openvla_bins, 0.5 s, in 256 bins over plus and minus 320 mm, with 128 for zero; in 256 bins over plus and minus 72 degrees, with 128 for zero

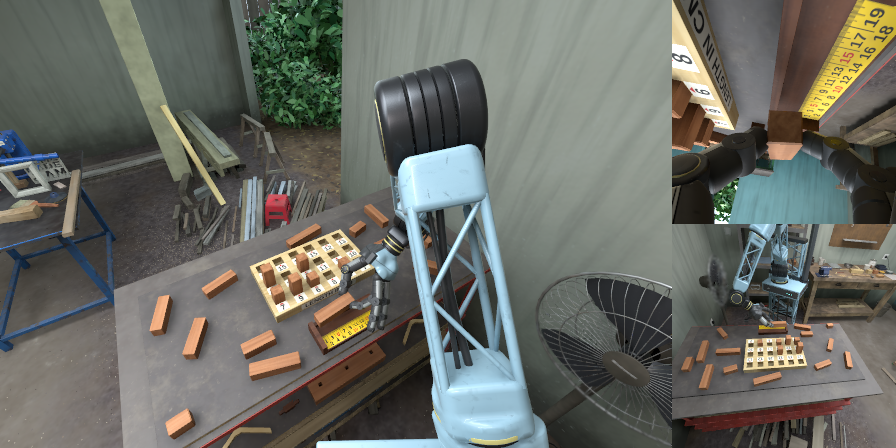R 41 206 852, -60 77 19, 60 60 -53, 25, tips 0 -25 175, 30 111 168, 0 23 177, -30 109 168. Base. Camera 822, 0 -76 -65

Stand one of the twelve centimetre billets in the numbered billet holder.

105 77 107 187 53 110 17 128 128 128 128 125 130 128 128 128 128 123 130 128 128 128
